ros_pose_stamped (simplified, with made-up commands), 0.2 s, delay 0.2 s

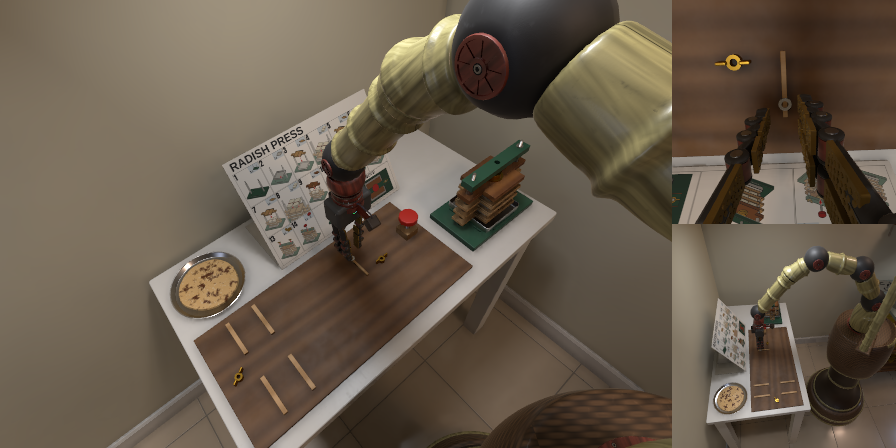R 561 356 72, 0 1 -100, -63 78 0, 29. Camera 47 335 801, 62 6 -78, -1 -100 -8
pose: {position: {x: 0.5612, y: 0.3558, z: 0.0715}, orientation: {x: -0.332, y: 0.943, z: 0.003, w: 0.004}}
gripper: {position: 0.0286}

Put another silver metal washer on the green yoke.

pose: {position: {x: 0.5614, y: 0.3553, z: 0.0487}, orientation: {x: -0.332, y: 0.943, z: 0.003, w: 0.004}}
